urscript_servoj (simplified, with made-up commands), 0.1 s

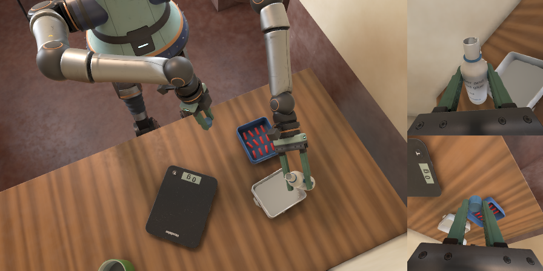R joints 114 -1 -105 68 -67 71 -157, 502 85 146, 19 18 -97, -68 73 0, 24. L joints 107 25 -144 62 165 9 110, 770 241 118, 91 -19 -37, -38 -72 -57, 41. Torso joints 336. Camera 860 -26 937, -38 10 -92, 39 92 -6
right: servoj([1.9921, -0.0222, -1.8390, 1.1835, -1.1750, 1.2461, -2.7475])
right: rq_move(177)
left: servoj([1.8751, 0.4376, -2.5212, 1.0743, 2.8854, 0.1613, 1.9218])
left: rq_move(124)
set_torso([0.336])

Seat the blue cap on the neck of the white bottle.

right: servoj([2.0565, 0.0349, -1.8140, 1.1679, -1.1404, 1.3256, -2.7420])
right: rq_move(253)
left: servoj([1.9221, 0.4918, -2.4755, 1.2197, 2.7775, 0.1603, 2.0902])
left: rq_move(143)
set_torso([0.335])
